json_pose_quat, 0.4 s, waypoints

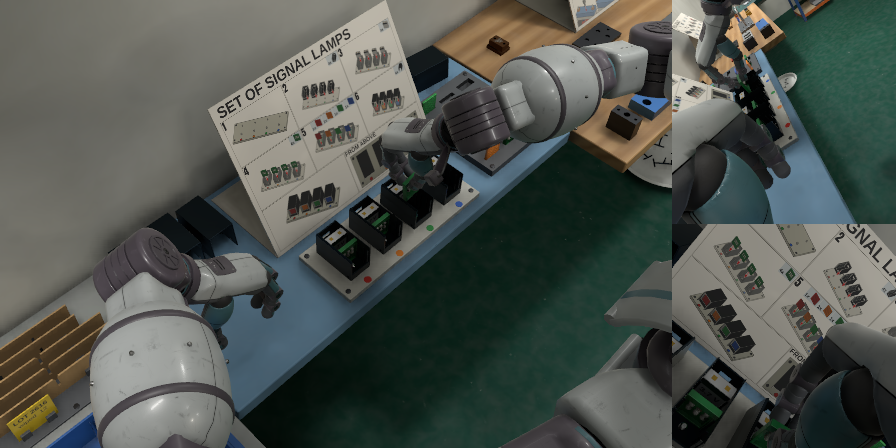R 640 -35 118, 1 -15 -99, 100 5 0, 3, tips 22 45 152, 29 69 154, 6 69 154. L 597 381 165, 1 0 -100, 1 100 0, 62, tips 21 -16 153, 30 -99 155, 5 -99 155. Base. Camera 62 722 1173, 44 -44 -78, -71 -71 0
{"right": {"position": [0.640, -0.035, 0.118], "rotation": [0.054, 0.688, 0.722, -0.050], "gripper": 0.003, "thumb": [0.022, 0.045, 0.152], "index": [0.029, 0.069, 0.154], "middle": [0.006, 0.069, 0.154]}, "left": {"position": [0.597, 0.381, 0.165], "rotation": [0.003, 0.005, 1.000, -0.002], "gripper": 0.062, "thumb": [0.021, -0.016, 0.153], "index": [0.030, -0.099, 0.155], "middle": [0.005, -0.099, 0.155]}, "base": [0.000, 0.000, 0.000]}

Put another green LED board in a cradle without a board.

{"right": {"position": [0.640, -0.036, 0.112], "rotation": [0.041, 0.689, 0.723, -0.031], "gripper": 0.000, "thumb": [0.023, 0.058, 0.149], "index": [0.029, 0.061, 0.151], "middle": [0.007, 0.064, 0.152]}}
